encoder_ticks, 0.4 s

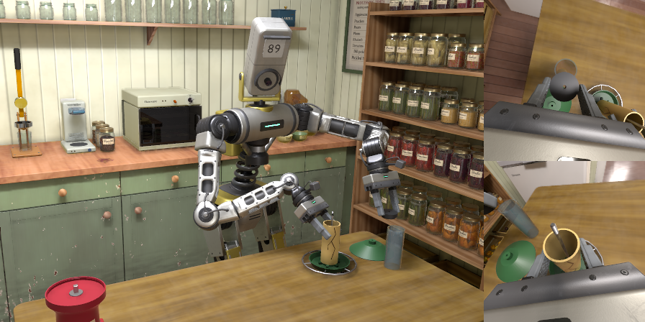R joints 19 22 -48 122 -9 -77 -133, 467 -72 113, 81 11 -58, 14 -99 0, 53. L joints 79 31 -81 94 -119 75 49, 558 91 175, 45 -11 -89, -25 -97 0, 53. Torso joints 437. Base. Camera 1348 -1230 717, -73 64 -26, 66 75 2
2261,2303,1504,3434,1945,1171,532,53,2952,2401,1122,3115,689,2905,2610,53,437,0,0,2048

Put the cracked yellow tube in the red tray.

2279,2296,1514,3456,1963,1133,515,46,2953,2380,1123,3073,692,2896,2591,42,437,0,0,2048
